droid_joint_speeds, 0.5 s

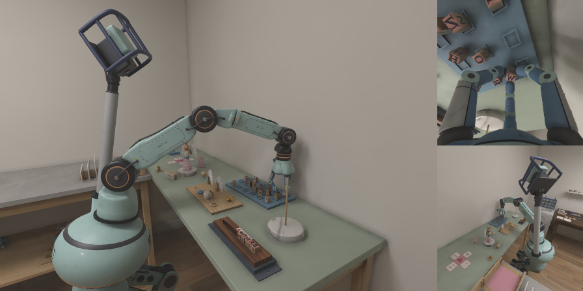R joints 20 42 57 4 71 31, 585 -212 41, -1 0 -100, 62 -78 -1, 26, tips 0 -21 147, 18 11 147, -18 10 147. Torso joints 135. Base. Camera -83 -887 458, 46 86 -22, 88 -47 -2

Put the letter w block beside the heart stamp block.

[0.00, 0.00, 0.00, 0.00, 0.00, 0.00, 0.89, 0.000, 0.010, 0.000, -0.009, -0.007, 0.000, 0.008, -0.004, 0.000, 0.000, 0.000, 0.000, 0.000]
